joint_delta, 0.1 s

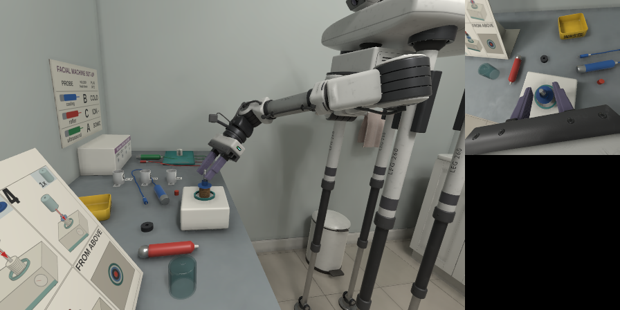R joints -73 101 101 134 134 71 -93, 723 100 142, 63 23 -74, 34 -94 0, 40. Torso joints 664. Base. Camera 791 715 367, -22 -94 -26, -98 21 5

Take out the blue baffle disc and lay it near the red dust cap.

R503486520498525499494500 B500500500
